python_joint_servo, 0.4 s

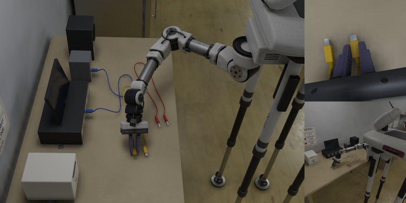R joints 45 86 -104 110 -76 45 -47, 686 216 19, -2 62 -78, 98 16 10, 15. Torso joints 667. Base. Camera 689 1177 1304, -5 -70 -72, -100 2 4
arm.servo_j([0.787, 1.498, -1.819, 1.914, -1.325, 0.782, -0.816])
arm.gripper.move(0.015)
torso.move(0.667)
base.move(0.000, 0.000, 0.000)

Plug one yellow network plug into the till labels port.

arm.servo_j([0.759, 1.478, -1.812, 1.852, -1.243, 0.855, -0.840])
arm.gripper.move(0.007)
